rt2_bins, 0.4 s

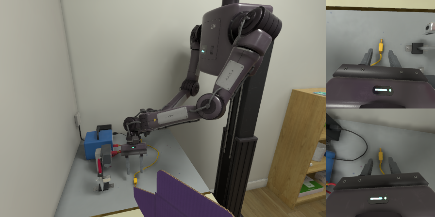R 430 -193 845, 17 -52 -84, -95 -30 0, 46. L 491 124 847, 1 43 -90, 100 -3 0, 46. Base. Camera 515 763 1371, -21 -92 -34, -98 22 2

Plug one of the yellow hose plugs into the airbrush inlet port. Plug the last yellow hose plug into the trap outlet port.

0 132 115 108 128 129 121 188 129 138 107 128 128 126 183 128 128 128
